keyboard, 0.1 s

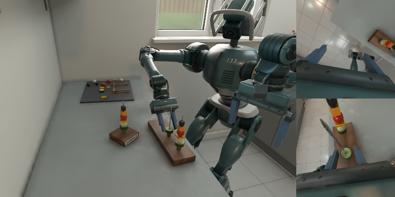R 101 438 659, 23 71 -67, -94 0 -33, 44. L 285 276 417, 0 100 0, -59 0 80, 110. Base. Camera 508, 1 42 91, 100 -3 0

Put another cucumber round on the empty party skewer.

R> f1 z4
